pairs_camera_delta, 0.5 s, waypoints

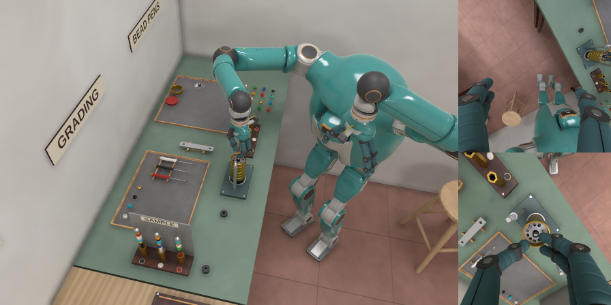R 33 -7 1393, -2 66 75, 64 58 -50, 14, tips 0 -16 145, 12 15 146, -12 15 147. L 323 5 1036, -2 66 75, -65 -58 49, 126, tips 0 75 145, 12 -74 147, -12 -74 147. Base. Camera 1222, 2 -66 -75

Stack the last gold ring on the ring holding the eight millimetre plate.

R: position x=-27 y=-61 z=+9 rotation rx=+0.2 ry=+0.7 rz=+0.9 grip=+54 thumb thumb_x=+0 thumb_y=-27 thumb_z=+0 index index_x=+0 index_y=+28 index_z=+0 middle middle_x=+0 middle_y=+27 middle_z=+0 | L: position x=+0 y=+0 z=+0
